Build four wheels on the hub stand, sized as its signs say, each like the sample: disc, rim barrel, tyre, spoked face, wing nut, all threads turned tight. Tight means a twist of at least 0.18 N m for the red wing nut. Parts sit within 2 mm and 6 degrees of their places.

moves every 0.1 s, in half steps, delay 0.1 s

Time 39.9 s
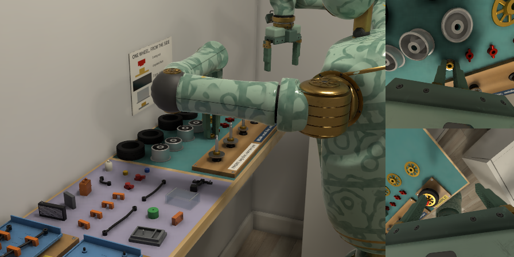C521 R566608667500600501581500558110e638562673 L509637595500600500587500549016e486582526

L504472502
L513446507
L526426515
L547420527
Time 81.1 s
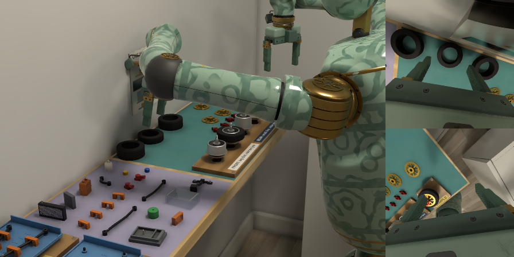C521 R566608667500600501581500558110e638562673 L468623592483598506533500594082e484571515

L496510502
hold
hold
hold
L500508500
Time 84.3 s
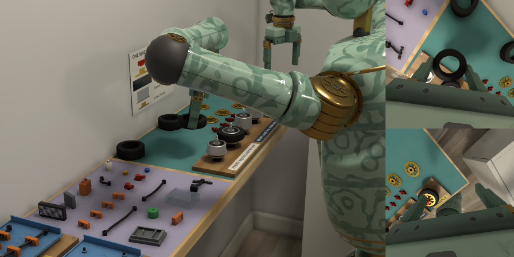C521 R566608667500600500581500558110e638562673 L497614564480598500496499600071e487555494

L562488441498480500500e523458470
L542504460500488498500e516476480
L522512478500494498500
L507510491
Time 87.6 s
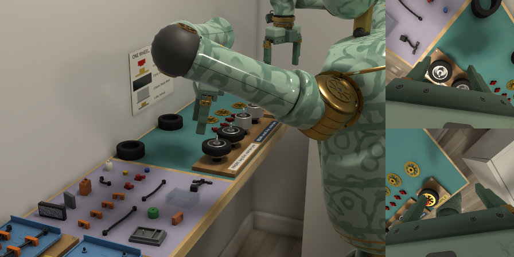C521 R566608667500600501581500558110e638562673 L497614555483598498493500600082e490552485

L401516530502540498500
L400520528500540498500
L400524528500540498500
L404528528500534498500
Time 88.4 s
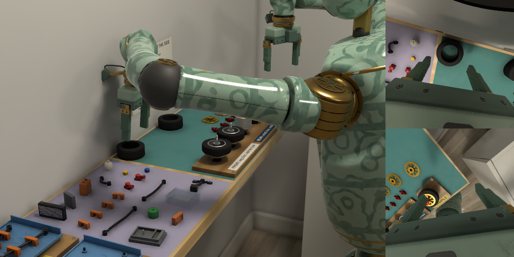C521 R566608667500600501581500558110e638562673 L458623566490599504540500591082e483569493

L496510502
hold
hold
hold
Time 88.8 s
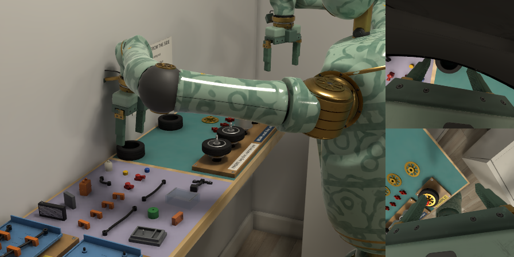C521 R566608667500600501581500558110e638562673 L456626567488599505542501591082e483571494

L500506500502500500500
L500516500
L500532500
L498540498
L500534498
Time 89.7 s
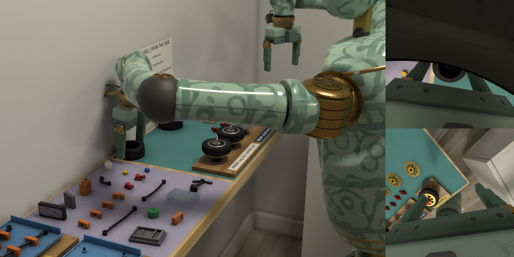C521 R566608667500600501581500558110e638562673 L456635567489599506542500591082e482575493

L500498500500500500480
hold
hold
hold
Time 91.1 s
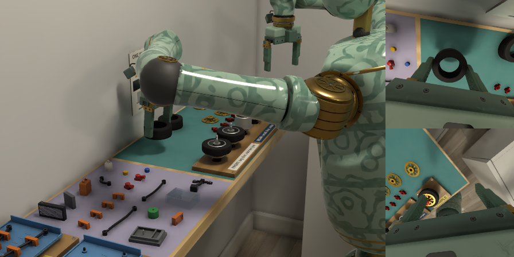C521 R566608667500600501581500558110e638562673 L476623574489599507552500585071e483568496

L606462537500538498500
L606462535500542498500
L604462536500542500500
L604462536500540500500
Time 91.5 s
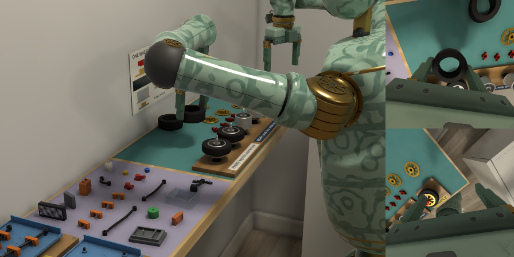C521 R566608667500600501581500558110e638562673 L497615582491599509574500568071e485562505

L606462537500538498500
L604466536500534498500
L598478534500528500500
L587490529500520500500e524488562
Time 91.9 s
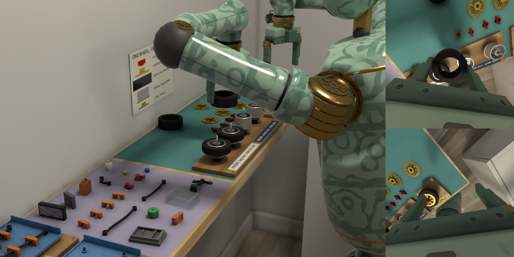C521 R566608667500600501581500558110e638562673 L519608590494599511589500546071e489555517

L558504520502512498500
L531514511
L512512503
L504504500500500500500
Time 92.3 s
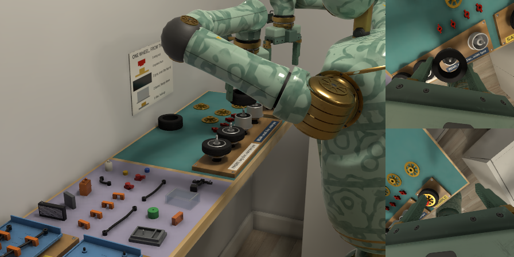C521 R566608667500600501581500558110e638562673 L530610594496599512592499539071e492554526

hold
hold
L500506500
L500514500
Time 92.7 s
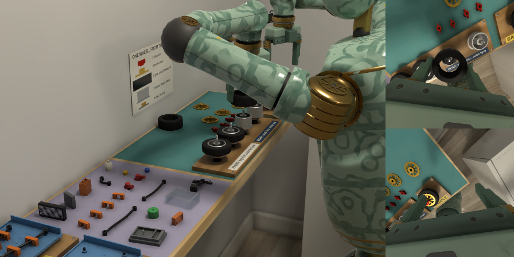C521 R566608667500600501581500558110e638562673 L530610594496599512592499539071e492554527

L500522500
L500528500
L500534500
L500540498
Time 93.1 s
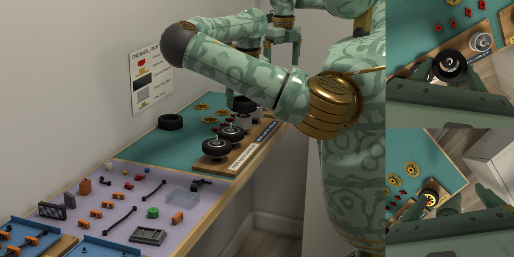C521 R566608667500600501581500558110e638562673 L530615594496599512592499539071e491557527

L502542498
L502540500
L500532500
L500520498
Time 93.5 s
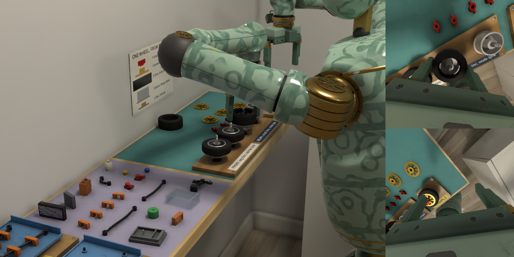C521 R566608667500600501581500558110e638562673 L530624594496599511592499539071e490563529

L500508498
hold
hold
L500500500500500502511
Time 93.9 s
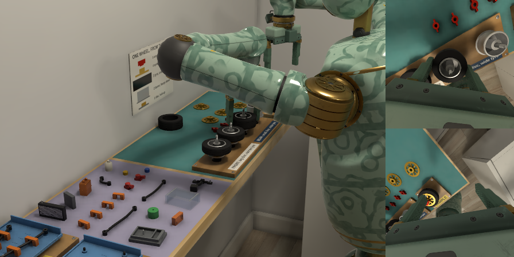C521 R566608667500600501581500558110e638562673 L530626594496599512592499539071e489564529

hold
hold
hold
L502492498
L502482498
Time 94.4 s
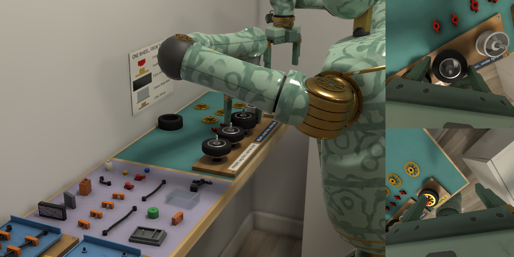C521 R566608667500600501581500558110e638562673 L530626594495599512592500539082e490564529

L500462500500498500500
L494438503500496498500
L485426508500492498500
L469428513500484500500e509464491
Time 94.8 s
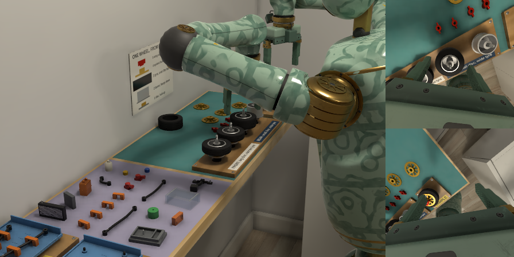C521 R566608667500600501581500558110e638562673 L529616595495599512591499541082e491559528

L450446523500476500500
L433472533498468500500
L419496538498464500500
L414516541500460500500
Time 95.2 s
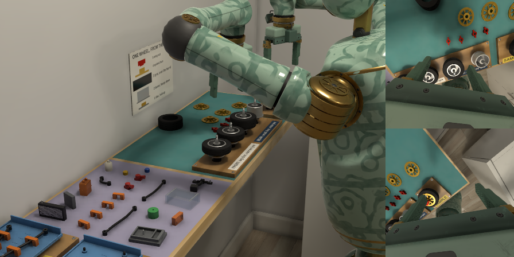C521 R566608667500600501581500558110e638562673 L517607600493599510582500558082e492554527

L412530541500458500500
L412536541500458502500
L412538543500460502500
L412540541502464502500
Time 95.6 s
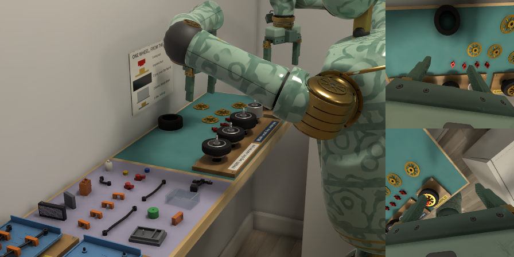C521 R566608667500600501581500558110e638562673 L499613609491599507561500579082e493557531

L417544539502468502500
L427546534500476502500
L446542526500484502500
L471534515
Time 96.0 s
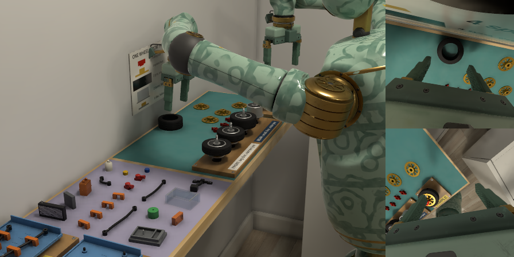C521 R566608667500600501581500558110e638562673 L482622616490599505544501590082e495565540

L489522507502498502500
L496510502
hold
L502500498500500500500
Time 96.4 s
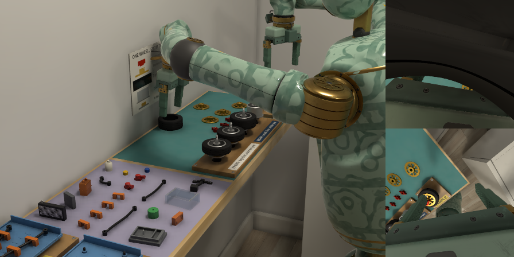C521 R566608667500600501581500558110e638562673 L480626618489599505542500591082e495569542

hold
L500498500
L500498500
hold
L500504498
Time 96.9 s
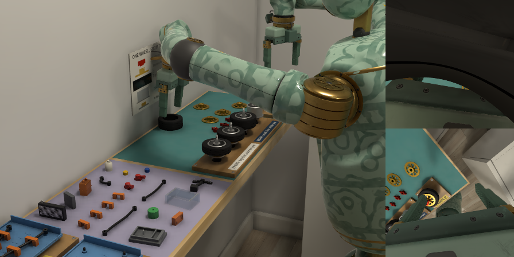C521 R566608667500600501581500558110e638562673 L480626617489599505542500591082e495569542

L500510498
L498524500
L498536500
L500538500
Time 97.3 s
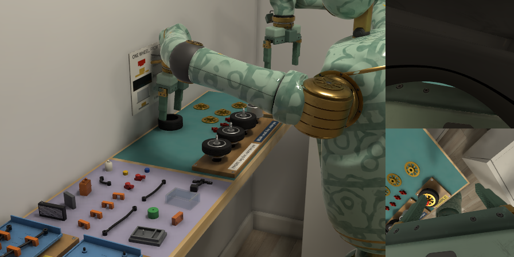C521 R566608667500600501581500558110e638562673 L479629618489599505542500591082e495570542

L500528498
L500514498
L500506498
hold
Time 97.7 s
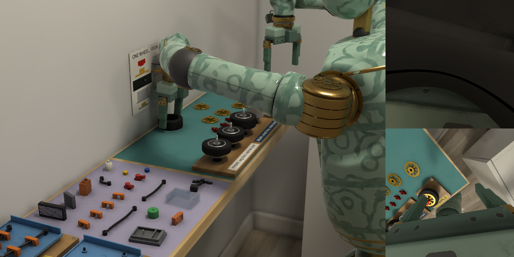C521 R566608667500600501581500558110e638562673 L479635617489599505542500591082e495574542

hold
L502498500500500500480
hold
hold
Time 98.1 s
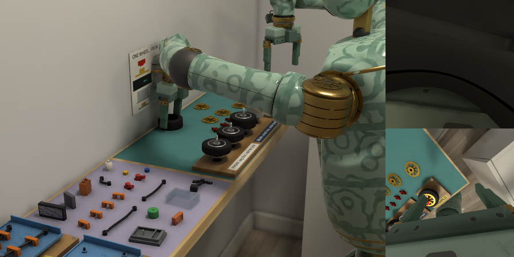C521 R566608667500600501581500558110e638562673 L479635617489599505542500591071e495574542

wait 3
L506488499
L514476499
L536462496500502500500
L560452494500506500500
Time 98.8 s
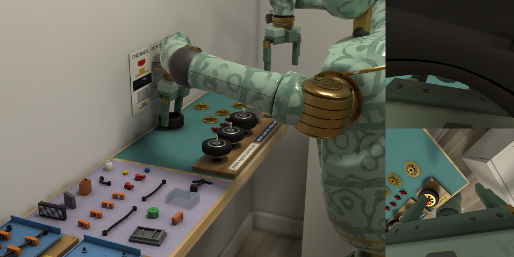C521 R566608667500600501581500558110e638562673 L480633618489599505542500591071e495572542

L580448494500514500500
L592448495500524500500
L600452496500532500500
L602454496500536500500
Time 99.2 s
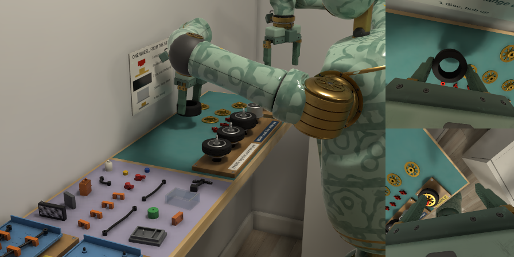C521 R566608667500600501581500558110e638562673 L495623617489599507551500586071e495565540

L604454495500540498500
L602456494500542498500
L602458494500542500500
L604462493500538500500
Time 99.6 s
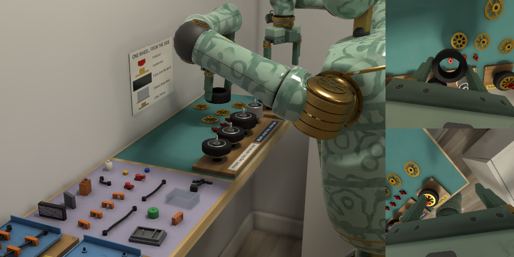C521 R566608667500600501581500558110e638562673 L516614616492599509572500569071e498558541

L596472494500530500500
L584484495498522500500
L558500498500514498500
L532512499500506498500
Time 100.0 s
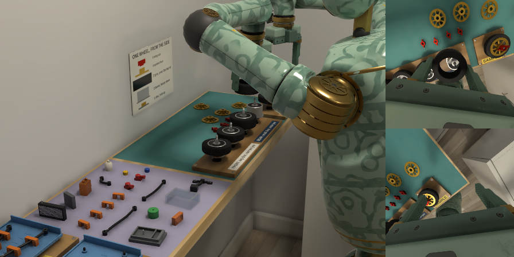C521 R566608667500600501581500558110e638562673 L538608615493599511587501550071e505553547

L510512497
L502504498
hold
hold
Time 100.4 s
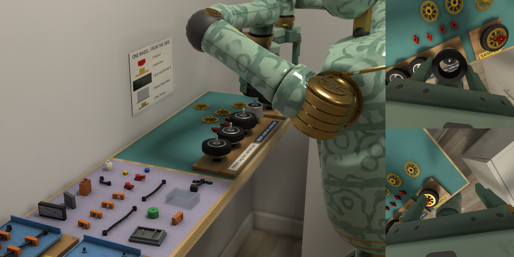C521 R566608667500600501581500558110e638562673 L540610615494599511587500549071e505554547

L500506500
L498514500
L498522500
L500526500
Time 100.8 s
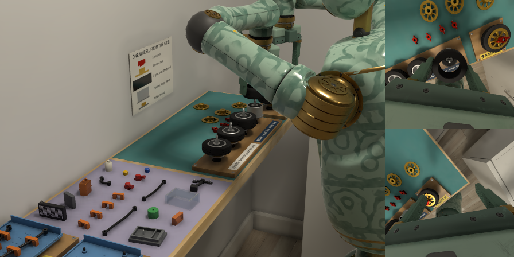C521 R566608667500600501581500558110e638562673 L540613615494599511587500549071e504555547

L502534500
L502538500
L500542500
L500540500
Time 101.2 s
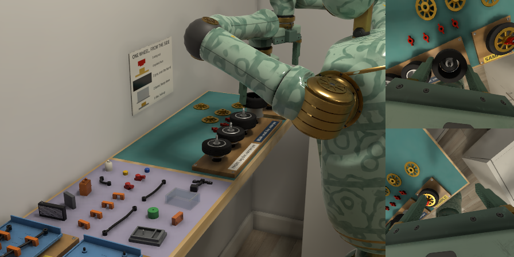C521 R566608667500600501581500558110e638562673 L540620616494599511587500549071e503559548

L500530498
L500518498
L500508498
hold
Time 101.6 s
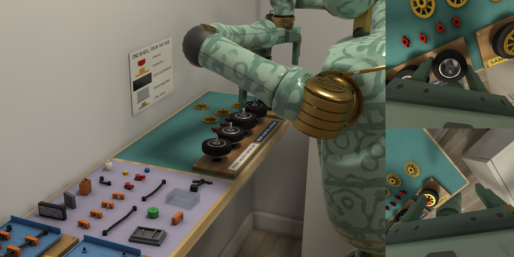C521 R566608667500600501581500558110e638562673 L540626615494599511587500549071e502563549

hold
L502500500500500500511
hold
hold
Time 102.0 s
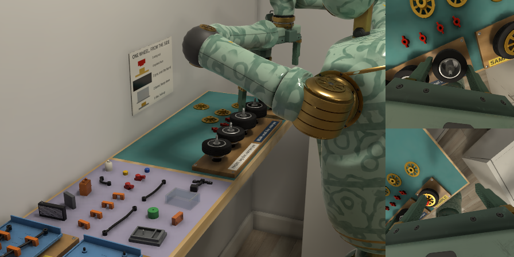C521 R566608667500600501581500558110e638562673 L540626615494599511587500549082e502563549

hold
L500496498
L500486498
L500470500
L496446502
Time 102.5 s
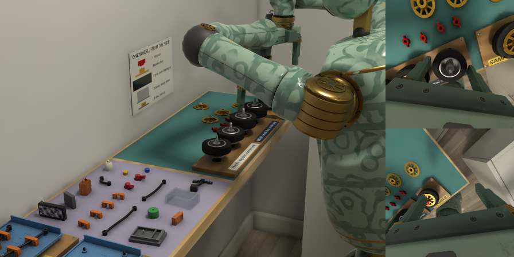C521 R566608667500600501581500558110e638562673 L540624615495599511587500549082e502562549

L490426503498500500500
L475426509496500498500
L460442518494500497500
L439478528494500497500
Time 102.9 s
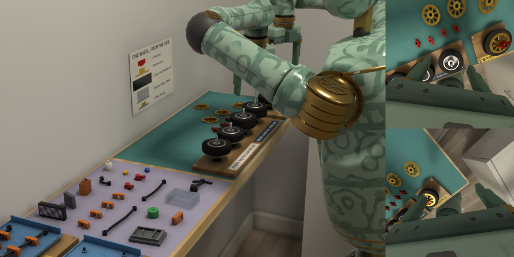C521 R566608667500600501581500558110e638562673 L536611617495599509587500549082e504555547

L425510534494500497460
L419538534491500495460
L417554537491500495460
L427560534494500497482
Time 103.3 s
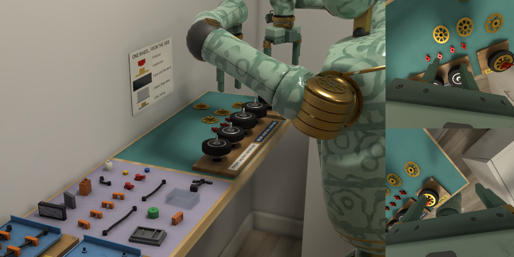C521 R566608667500600501581500558110e638562673 L520614624499600503587500549042e505560550

L438560526
L459548516498500500500
L481534508
L494518503
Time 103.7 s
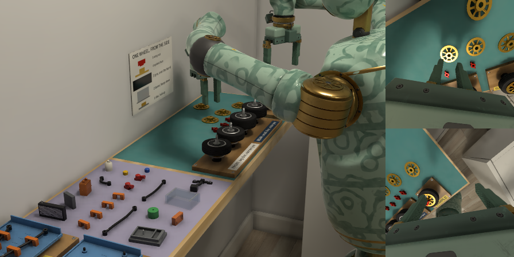C521 R566608667500600501581500558110e638562673 L509624629501600500587500549029e506570556

hold
L500500500
hold
L502502500
L502508500
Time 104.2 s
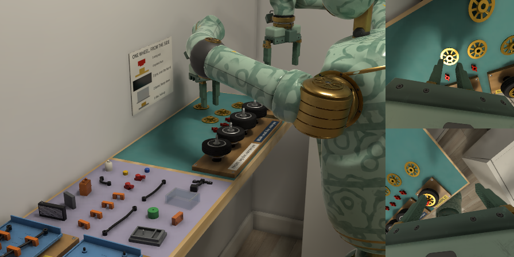C521 R566608667500600501581500558110e638562673 L509626629500600500587500549029e506572556

L500518498
L500534498
L500544498
L502538500
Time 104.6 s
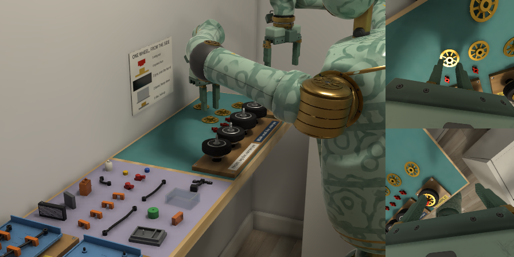C521 R566608667500600501581500558110e638562673 L509630629500600500587500549029e506574556

L500526500
hold
L500502498
hold
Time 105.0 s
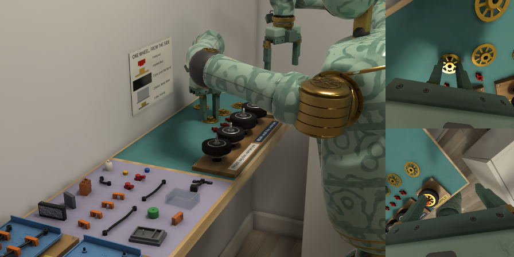C521 R566608667500600501581500558110e638562673 L509636629500600500588500548029e506578556

L502500498500498500481
hold
hold
hold
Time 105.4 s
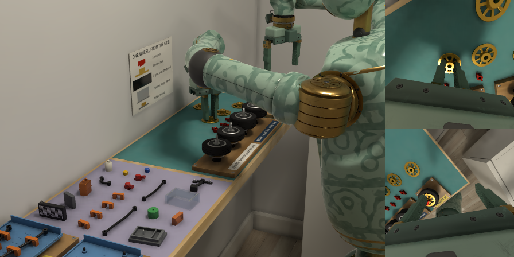C521 R566608667500600501581500558110e638562673 L509636629500600500587500549019e505578556

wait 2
L499488494
L500478484
L502466460
L501462434
